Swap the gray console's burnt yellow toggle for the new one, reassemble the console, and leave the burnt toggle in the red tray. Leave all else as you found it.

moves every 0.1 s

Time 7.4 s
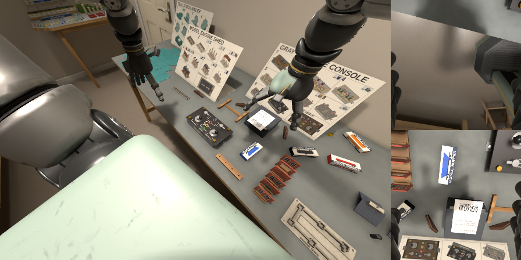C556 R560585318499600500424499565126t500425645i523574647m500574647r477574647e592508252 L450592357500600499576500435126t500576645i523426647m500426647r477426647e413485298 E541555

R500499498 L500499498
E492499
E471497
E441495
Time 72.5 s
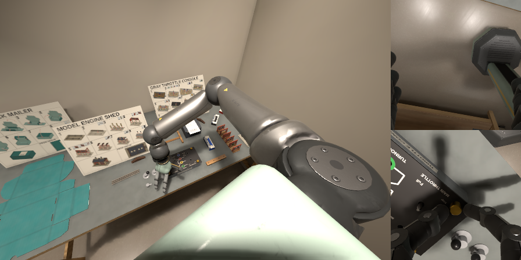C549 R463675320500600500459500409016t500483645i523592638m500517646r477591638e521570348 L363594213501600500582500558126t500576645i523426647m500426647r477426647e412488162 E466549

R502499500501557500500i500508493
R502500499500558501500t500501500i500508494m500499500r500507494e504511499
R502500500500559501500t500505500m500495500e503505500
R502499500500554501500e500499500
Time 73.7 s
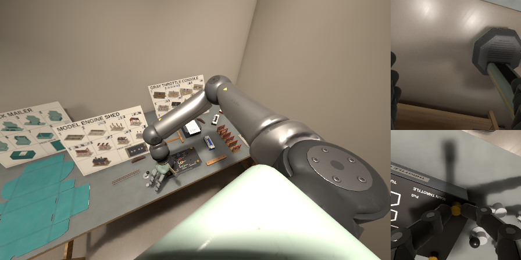C549 R463675320500600500445500416009t500486644i523596635m500513646r477597634e520567348 L363595213501600500582500558126t500576645i523426647m500426647r477426647e412488162 E466549

R501499499500442499500i500493504r500493505
R501499499500442499500i500493504r500493504
R501499500499442499500i500494504r500493504
R501499500499442499500i500493504r500493504e491485498 Le498500501
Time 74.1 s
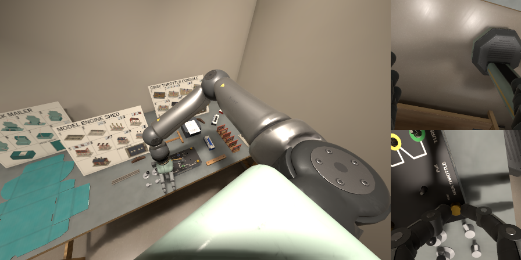C549 R463675319500600500520500402009t500486645i523588640m500512646r477589639e517563348 L363595213501600500582500558126t500576645i523426647m500426647r477426647e412488162 E466549

R501499500500442500500i500493504r500493504
R502499500500441500500i500495503r500493504
R502499500500441499500i500496502r500493503
R502499500500446499500t500506498m500490496r500496502e489486495
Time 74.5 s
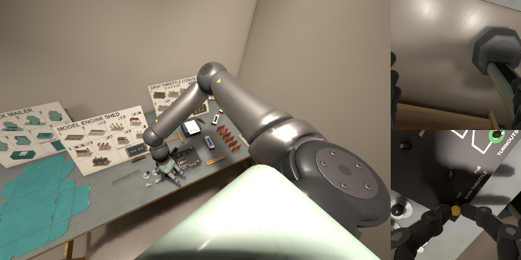C549 R463675319500600500593500463009t500486645i523582644m500513646r477581644e513556346 L363595213501600500582500558126t500576645i523426647m500426647r477426647e412488162 E466549

R502499500500466500500t500502499i500500499m500497499r500501499
R501499500500493500500t500499500i500502499m500501500r500504498e505505503
R501499500500523501500
R502500500500547501500t500499500r500503499
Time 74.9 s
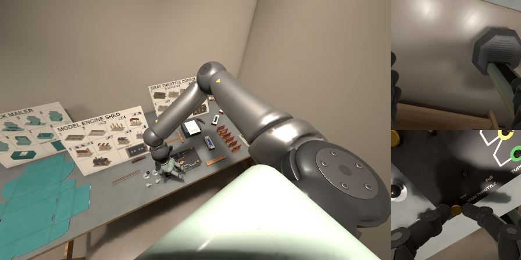C549 R463676319500600500597500477012t500485645i523582643m500514647r477582643e514557347 L363595213501600500582500558126t500576645i523426647m500426647r477426647e412488162 E466549

R502500500500557501500t500499500m500501500
R501500499500558501500t500498500m500502500
R501500499500558500500t500498500
R501499499500558500500e506514501
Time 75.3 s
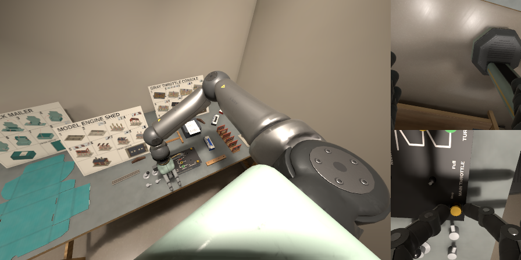C549 R463676319500600500544500410015t500483645i523583643m500516647r477584642e518565348 L363595213501600500582500558126t500576645i523426647m500426647r477426647e411488162 E466549

R501499500501557501500
R501500500501558501500i500507496r500506496e504511500
R502500500500559501500i500513492r500512492e502505500
R502499500500559501500i500513491r500513491
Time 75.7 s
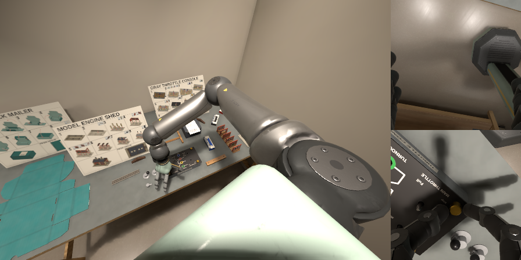C549 R463675320500600500460500408016t500482645i523588640m500516647r477588640e520569348 L363595213501600500582500558126t500576645i523426647m500426647r477426647e412488162 E466549

R501499500500559501500i500511492r500511492
R502500500500557500500t500502500i500510492m500498500r500510493e504512499
R502500499500558500500t500505500m500495500
R501499499501555501500m500495500e501502500
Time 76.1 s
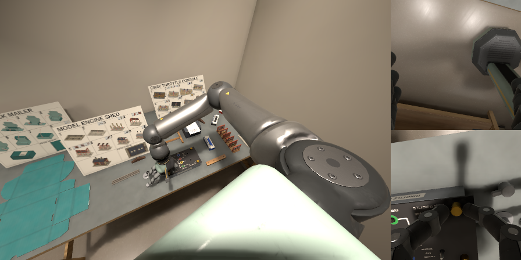C549 R463675320500600500403500474014t500484645i523601631m500515647r477601630e523574348 L363595213501600500582500558126t500576645i523426647m500426647r477426647e412488162 E466549

R502499500501534501500t500505500m500494500e499494501
R502499500500508500500t500502499m500496498
R501500500500477500500t500504498i500499501m500491496r500497502
R501500500500453500500t500507496i500495504m500486493r500494505
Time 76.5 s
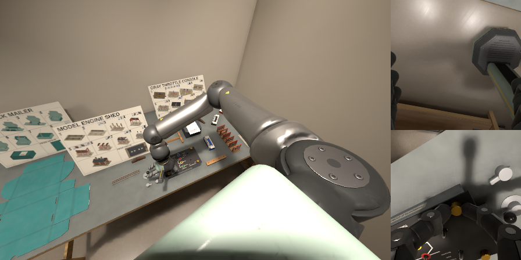C549 R463675320500600500401500488011t500485645i523602629m500513647r477602630e522572348 L363595213501600500582500558126t500576645i523426647m500426647r477426647e412488162 E466549

R501499500500444499500t500508496i500493506m500486494r500494505
R501499500500442499500t500508496r500494505
R501499500499441499500t500508497i500494505r500494505
R501499500499442499500i500494505r500493505
